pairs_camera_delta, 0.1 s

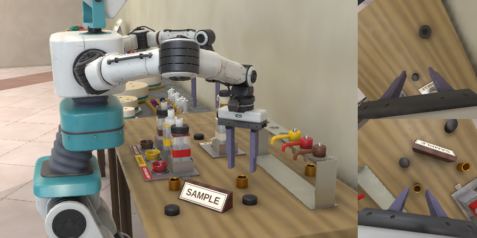R 180 133 1367, 3 97 25, -85 -11 52, 56. L 105 -58 1880, 2 97 25, 99 2 -17, 76. Base. Camera 1364, -3 -97 -25

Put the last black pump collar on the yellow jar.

R: position x=+0 y=+0 z=+0 | L: position x=+31 y=+2 z=+54 rotation rx=-0.2 ry=-13.9 rz=-4.1 | base forward=+0 left=+0 turn_left=+0.0
